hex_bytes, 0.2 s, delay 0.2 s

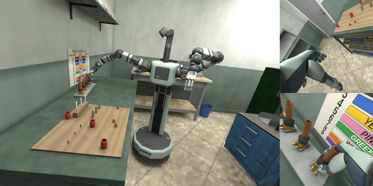R -512 391 1335, 9 96 -27, -94 0 -33, 29, tips 13 18 105, 20 58 105, 5 61 105, -9 34 51. L 331 213 779, 0 100 0, 41 0 91, 81, tips 13 10 103, 18 -89 104, 3 -89 105, -11 -90 102. Base. Camera 455, 4 34 94, 99 -11 0

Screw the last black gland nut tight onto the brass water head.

8067FF80D67D7F9D44D2C80080080080080080080080080080080D7EE7FB7FA804800800800000800800800800800800800800800800800800800800800
